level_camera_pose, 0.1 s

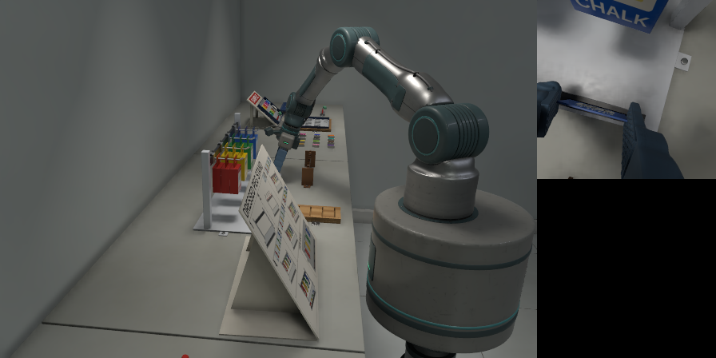R 34 572 1667, -30 95 5, 12 -1 99, 69. Base. Camera 611, 0 34 94, 100 -1 0
R508643667470595505512499599069 B500500500

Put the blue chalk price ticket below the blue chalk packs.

R508643667470595505512499599083
